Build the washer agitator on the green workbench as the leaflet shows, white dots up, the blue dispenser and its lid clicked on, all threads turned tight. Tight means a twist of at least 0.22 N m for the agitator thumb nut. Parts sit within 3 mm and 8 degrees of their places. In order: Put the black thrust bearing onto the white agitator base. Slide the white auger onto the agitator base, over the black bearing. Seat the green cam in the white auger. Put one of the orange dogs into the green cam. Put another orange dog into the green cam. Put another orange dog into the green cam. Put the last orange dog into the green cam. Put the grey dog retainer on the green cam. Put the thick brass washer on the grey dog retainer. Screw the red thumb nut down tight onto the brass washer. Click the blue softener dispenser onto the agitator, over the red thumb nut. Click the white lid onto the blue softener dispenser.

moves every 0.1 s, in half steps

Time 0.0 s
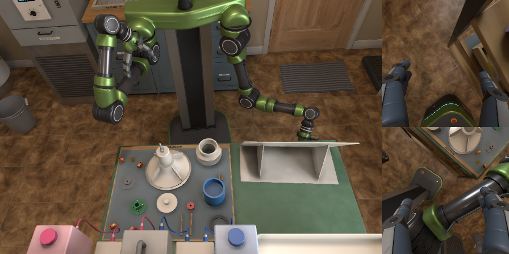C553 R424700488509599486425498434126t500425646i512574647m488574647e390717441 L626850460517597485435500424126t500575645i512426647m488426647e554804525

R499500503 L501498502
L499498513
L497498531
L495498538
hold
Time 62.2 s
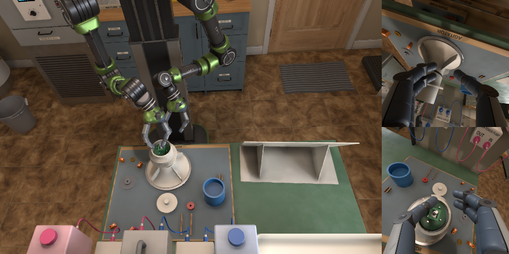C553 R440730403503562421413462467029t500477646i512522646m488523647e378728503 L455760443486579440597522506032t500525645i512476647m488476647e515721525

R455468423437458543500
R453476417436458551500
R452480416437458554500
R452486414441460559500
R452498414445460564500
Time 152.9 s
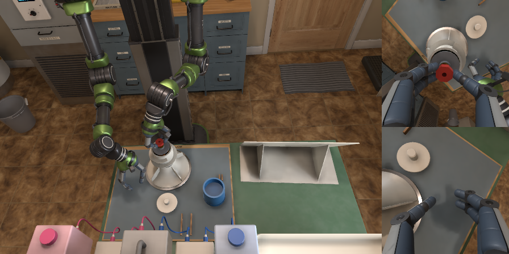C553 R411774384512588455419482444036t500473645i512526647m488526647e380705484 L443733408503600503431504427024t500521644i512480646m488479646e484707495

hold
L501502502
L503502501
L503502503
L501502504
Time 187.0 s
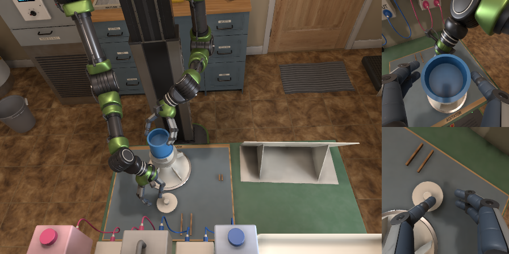C553 R435771364511588454418482445036t500473645i512526647m488526647e390697461 L444725410468565431413510549099t500559645i512444646m488443646e491706523

R580522514501498502500 L561426519t500500501
R551516521 L594446528
R527508515 L616474534
L626510537t500499500
L623540536
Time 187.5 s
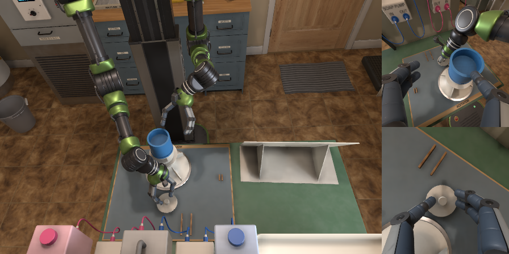C553 R444774366511588454419481445036t500473645i512526647m488526647e394695459 L464718415468565431413509549097t500558646i512444646m488444646e486705526

L611562532
L596570527499498498500
L580568525
L564560520
L542540514
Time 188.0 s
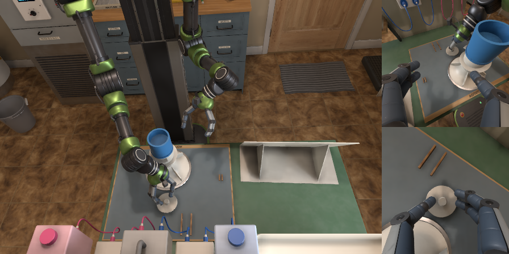C553 R444774366511588454419482445036t500473645i512526647m488526647e394695459 L482730420468565431413510549097t500558646i512444646m488444646e478704527

hold
L508506503
hold
hold
hold
R500514504
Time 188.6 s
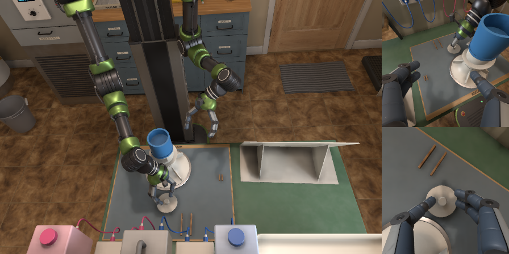C553 R444774366511588454419482445036t500473645i512526647m488526647e394695459 L483732420469565431413510548097t500558646i512444646m488444646e477704527

R500532504
R500546504
R500548504500498500500
R500544504
R499536503
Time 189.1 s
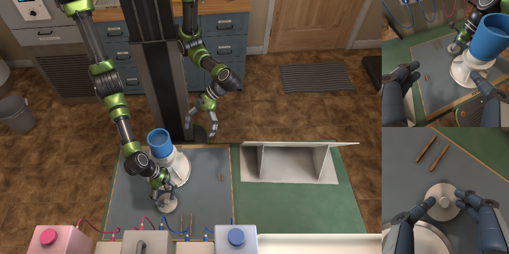C553 R444783367511588454419482444036t500473645i512526647m488526647e396692455 L483732420469565431413510548097t500558646i512444646m488444646e477704527

hold
R499510503
hold
R499500503
hold
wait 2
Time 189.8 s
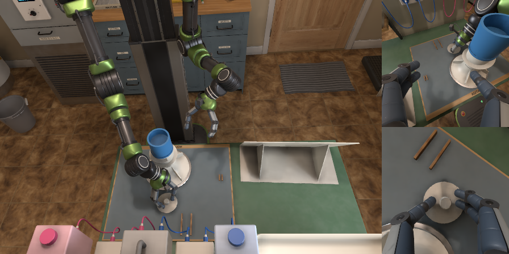C553 R444785367511588455419482444036t500473645i512526647m488526647e397690453 L483732420469565431413510548097t500558646i512444646m488444646e477704527

Rt500508500i500491500m500492500
Rt500511500i500488500m500488500
Rt500503500i500499500m500498500
Rt500505499i500496499m500496499
Rt500510496i500492497m500492497
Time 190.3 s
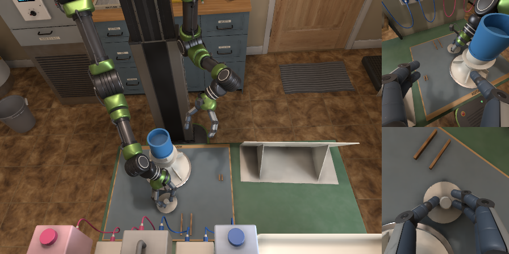C553 R444785367511588455419482444022t500480645i512519647m488520647e397690453 L483732420469565431413510548097t500558646i512444646m488444646e477704527

Rt500516494i500486496m500487496
Rt500513495
Ri500494498m500487496
Rm500485495
hold
hold
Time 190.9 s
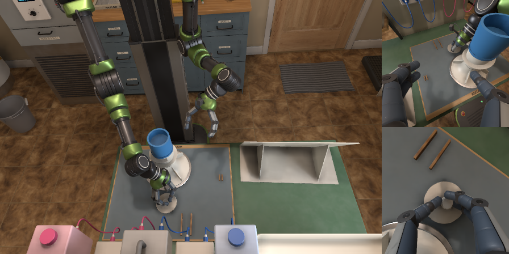C553 R444785367511588454419481444010t500486644i512506643m488519646e397690453 L483732420469565431413510548097t500558646i512444646m488444646e477704527

R499474503
R501448502499500498500
R505414502494504496500
R510392503489506494500
R516372502489508494500
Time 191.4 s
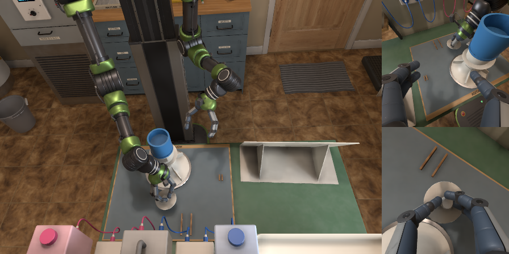C553 R445772366512587451418482446010t500486644i512506643m488519646e394695460 L483732420469565431413510548097t500558646i512444646m488444646e477704527

R519358499489510494500
R521348498492512495500
R521346498492512497500
R523346498495512498500
R522346500497512497500
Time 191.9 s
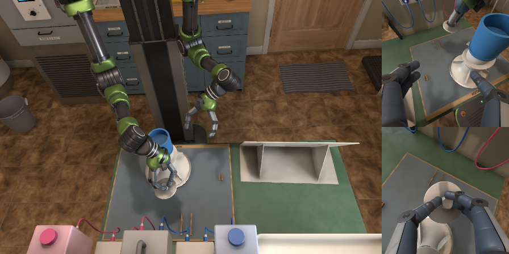C553 R449745366511584446414481453010t500486644i512506643m488519646e394699467 L483732420469565431413510548097t500558646i512444646m488444646e477704527

R520346507497514497500
R517352521497516497500
R508372555499516498500
R497400587502514499500t500509497m500484495
R487440610509512501500
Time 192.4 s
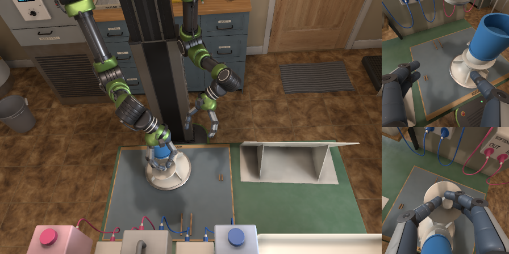C553 R452717372507583444409482462010t500486644i512506643m488519646e396699468 L483732420469565431413510548097t500558646i512444646m488444646e477704527

R479474618512512504500
R478498609516512507500
R478510592516510507500
R485508561
hold
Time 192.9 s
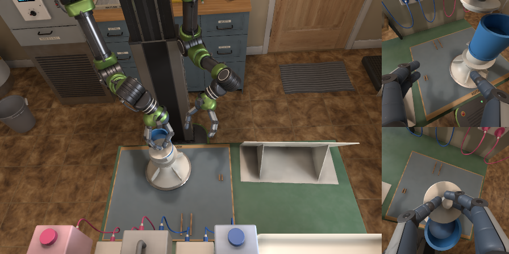C553 R448715392501588452407482467010t500485644i512506643m488519647e392703479 L483732420469565431413510548097t500558646i512444646m488444646e477704527

R496502512503502501500
hold
hold
hold
R494498528501500504500
R489500554502500506500
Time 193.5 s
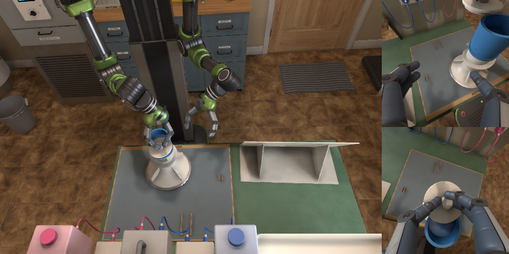C553 R448715394499588453407482468010t500485644i512506643m488519647e392703480 L483732420469565431413510548097t500558646i512444646m488444646e477704527

R483502573501500508500
R482504576501500508500
R483506567i500499500m500483494
R488510552500500506500
R491510533
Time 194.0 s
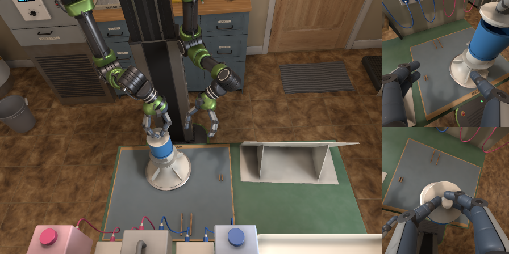C553 R445716407495588453408478468010t500485644i512506643m488518647e388706489 L483732420469565431413510548097t500558646i512444646m488444646e477704527

R496506517501500502500
hold
hold
hold
R499500503
R499504503
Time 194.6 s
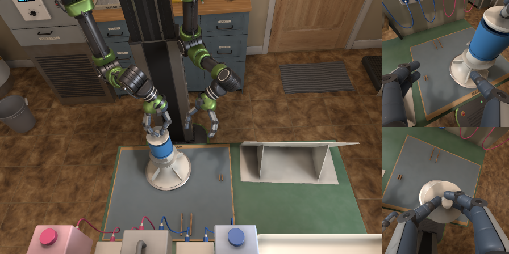C553 R444717409494588454408477468010t500485644i512505643m488518647e387706490 L483732420469565431413510548097t500558646i512444646m488444646e477704527

R499506503
R499508503
R499510503498500501500
R499510503
R499508503
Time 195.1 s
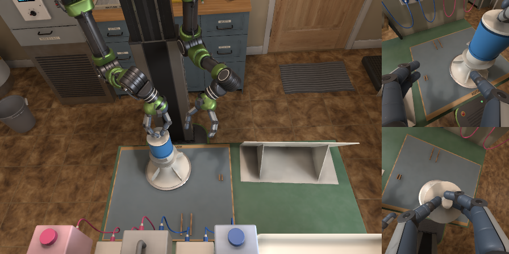C553 R444719409494588453408477468010t500485644i512505643m488518647e387706491 L483732420469565431413510548097t500558646i512444646m488444646e477704527

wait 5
R497500503
hold
hold
R499504503t500510497i500499500m500482493
R499510503
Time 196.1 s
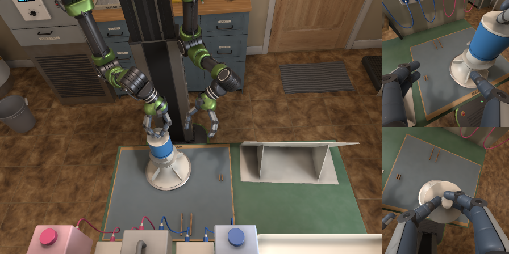C553 R444720409494588453408477468010t500485644i512505643m488518647e386706492 L483732420469565431413510548097t500558646i512444646m488444646e477704527

R499514503
R497520503
R497526503
R497530503
R496532501t500511496m500486496
